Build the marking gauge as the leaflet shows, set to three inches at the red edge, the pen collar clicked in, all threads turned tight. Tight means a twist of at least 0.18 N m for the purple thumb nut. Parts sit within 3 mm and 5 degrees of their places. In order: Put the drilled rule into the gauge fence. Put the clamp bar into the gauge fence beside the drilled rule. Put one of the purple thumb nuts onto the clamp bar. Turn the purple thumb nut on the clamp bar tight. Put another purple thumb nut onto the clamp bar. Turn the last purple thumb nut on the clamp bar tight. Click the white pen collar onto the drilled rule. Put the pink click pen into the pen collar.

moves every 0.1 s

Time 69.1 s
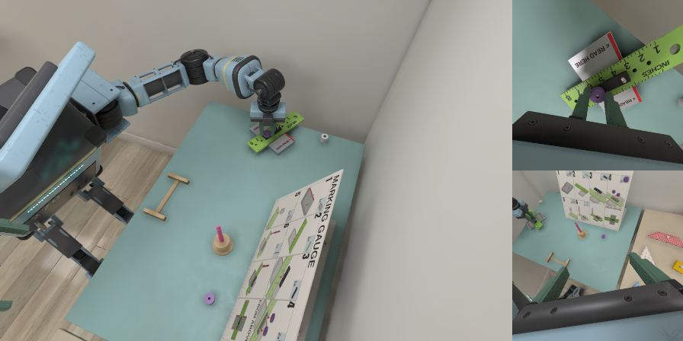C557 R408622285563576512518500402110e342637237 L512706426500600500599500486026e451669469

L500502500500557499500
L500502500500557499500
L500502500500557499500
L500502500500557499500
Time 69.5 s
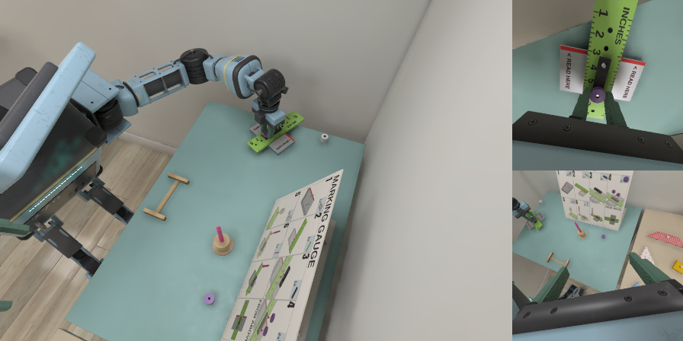C557 R408622285563576512518500402110e342637237 L512706426500600500555500416026e451669469

L500502500500556499500
L500502500500557499500
L500502500500557499500
L500502500500554500500
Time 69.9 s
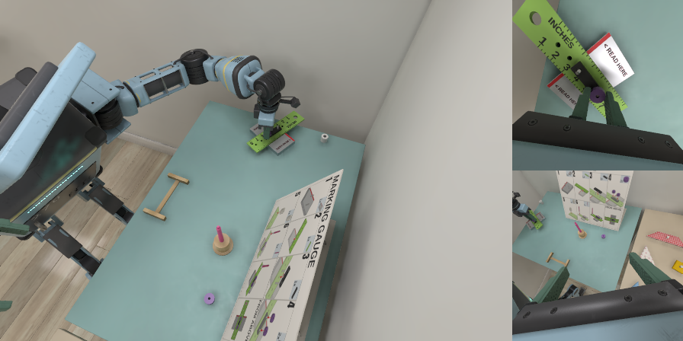C557 R408622285563576512518500402110e342637237 L512706426500600500474500403026e451669469

L500502500500541500500
L500502500500527500500
L500502501500520500500
L500502501500519500500e499496502
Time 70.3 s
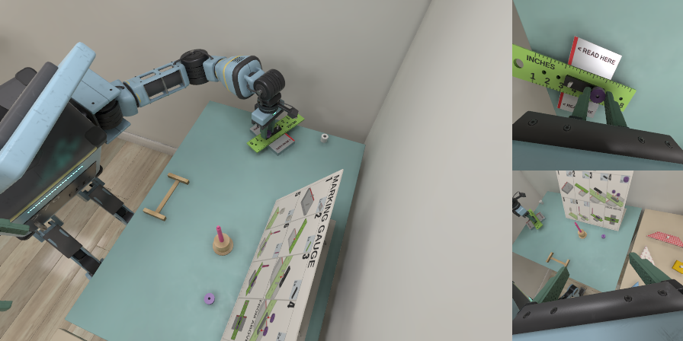C557 R408622285563576512518500402110e342637237 L512706426500600500435500424026e452669469

L500502501500519500500
L500502500500519500500
L500502500500519500500
L500502500500518500500
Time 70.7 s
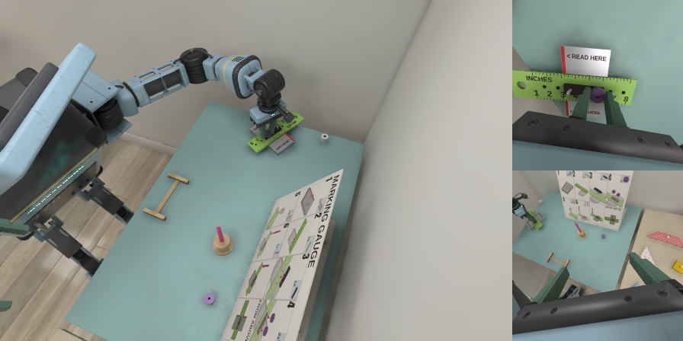C557 R408622285563576512518500402110e343637238 L512706426500600500414500448026e451668469

L500502501500518500500
L500502501500519500500
L500502501500519500500
L500502501500521500500
